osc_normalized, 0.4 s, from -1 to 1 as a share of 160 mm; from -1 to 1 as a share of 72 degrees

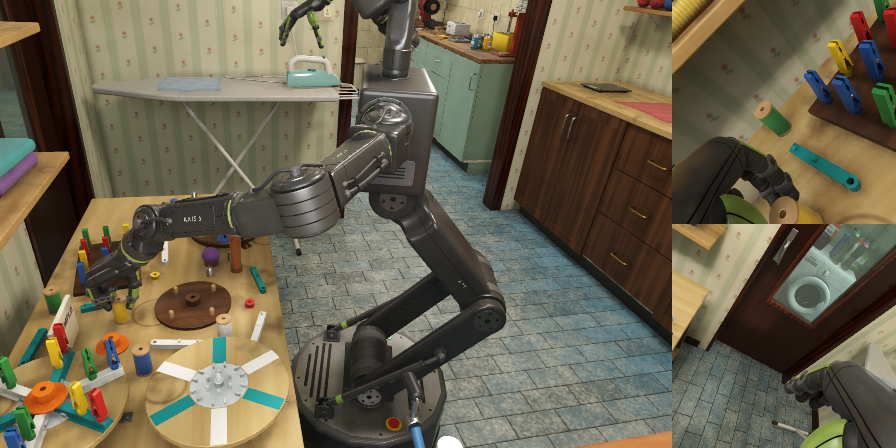R 287 -399 1207, 0 0 -100, 100 0 0, 96, tips 15 -12 123, 21 106 124, 4 106 125, -13 107 122, -28 104 102. L 538 422 825, 0 0 -100, -100 -4 0, 23, tips 15 -27 125, 24 -66 126, 7 -65 126, -10 -40 66, -21 -39 60. Base. Camera 99 1139 1437, 3 -87 -49, -100 -6 5

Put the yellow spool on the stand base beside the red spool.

[0.000, 0.000, 0.000, 0.000, 0.000, 0.000, -1.00, 0.000, 0.000, 0.000, 0.000, 0.000, 0.000, 0.000, 0.000, 0.000, 0.000, 0.000, 0.000, 0.000, 0.000, 0.000, 0.005, -0.001, -0.002, 0.000, 0.000, 0.000, 0.87, 0.005, -0.070, -0.011, -0.004, 0.043, -0.006, -0.006, 0.043, -0.007, 0.000, -0.003, -0.028, 0.009, -0.008, -0.028, 0.000, 0.000, 0.000]
